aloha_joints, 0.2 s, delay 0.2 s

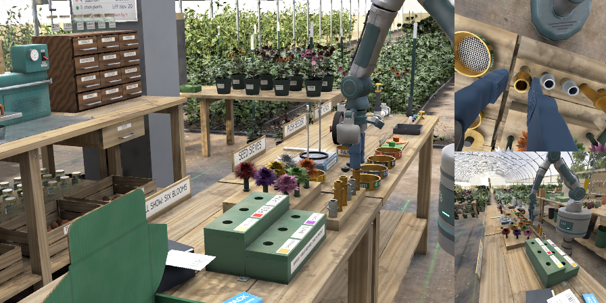R joints 43 36 123 0 22 -21, 358 -303 120, 0 0 -100, 37 93 0, 36. Torso joints 271. Base. Camera 642 1566 613, 6 -97 -23, -100 -6 -3
[0.747, 0.623, 2.140, -0.002, 0.380, -0.364, 0.41, 0.271, 0.000, 0.000, 0.000]

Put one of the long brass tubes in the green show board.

[0.748, 0.637, 2.138, -0.002, 0.369, -0.366, 0.18, 0.271, 0.000, 0.000, 0.000]
